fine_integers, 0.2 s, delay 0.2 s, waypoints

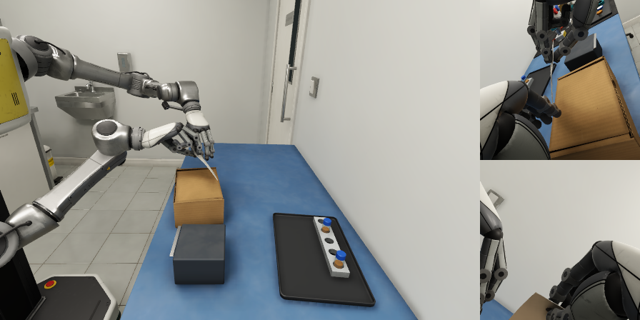R 662 -13 197, 74 10 -67, 66 10 74, 0, tips 18 44 133, 26 55 135, 6 58 135, -11 47 60. L 651 127 140, 5 -9 -99, -47 87 -10, 104, tips 9 10 133, 25 -112 135, 6 -113 135, -11 -113 131. Base. Camera 750 -716 480, 6 91 -40, 100 -5 4
66155,-1323,19740,16171,18586,8208,0,1751,4378,13325,2574,5486,13487,646,5792,13498,-1084,4650,6017,65139,12697,14011,-7647,30192,-1559,10370,883,969,13279,2500,-11240,13487,644,-11275,13546,-1122,-11335,13136,0,0,0

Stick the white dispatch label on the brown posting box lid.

66209,-476,19714,16119,18642,8245,0,1500,5285,12944,2379,4863,13231,672,5474,13322,-1084,4659,6079,65101,12648,13995,-7683,30188,-1530,10370,918,987,13279,2493,-11212,13463,641,-11293,13544,-1119,-11282,13132,-5,4,1
